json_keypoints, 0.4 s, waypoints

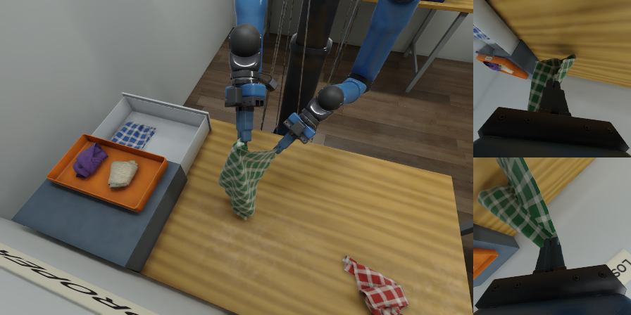R 576 -64 423, 71 24 -66, 19 85 50, 2. L 458 12 240, 61 -49 -62, 46 86 -23, 2. Base. Camera 909 60 885, -49 -22 -84, -35 94 -4
{"right": {"points": [490.6, -92.2, 502.5, 573.7, -73.1, 417.3, 577.8, -54.4, 428.4]}, "left": {"points": [384.1, 70.8, 314.2, 462.7, 21.0, 237.6, 452.7, 2.3, 242.7]}, "base": [0.0, 0.0, 0.000]}

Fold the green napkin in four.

{"right": {"points": [494.3, -99.1, 496.8, 576.4, -82.1, 410.1, 576.8, -60.4, 417.9]}, "left": {"points": [371.1, 72.2, 335.8, 437.9, 15.2, 253.2, 426.5, -3.4, 260.0]}, "base": [0.0, 0.1, 0.001]}
